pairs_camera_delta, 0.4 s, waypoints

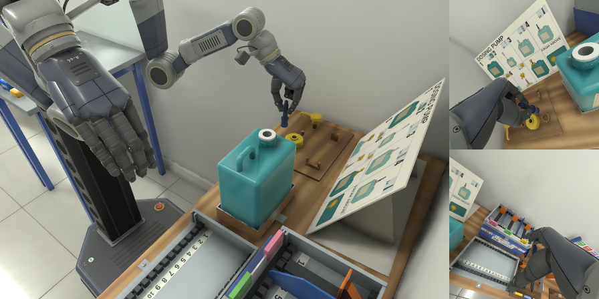R -146 -6 470, 5 75 66, 74 42 -53, 96, tips 15 -12 123, 21 106 124, 4 106 125, -13 107 122, -28 104 102. L 165 -110 886, 6 75 65, -88 -27 38, 1, tips 15 -34 124, 17 -57 126, 7 -44 63, -10 -42 56, -22 -42 51. Base. Camera 694, -5 -75 -66

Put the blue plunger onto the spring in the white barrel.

R: position x=+0 y=+0 z=+0 thumb thumb_x=+0 thumb_y=+0 thumb_z=+0 | L: position x=-44 y=-18 z=-132 rotation rx=+0.1 ry=-0.1 rz=+0.2 grip=-1 thumb thumb_x=+3 thumb_y=-14 thumb_z=-4 index index_x=+2 index_y=+14 index_z=-6 middle middle_x=+0 middle_y=-1 middle_z=-1 ring ring_x=+0 ring_y=+0 ring_z=+0 little little_x=+0 little_y=+0 little_z=+0 | base forward=+0 left=+0 turn_left=+0.0
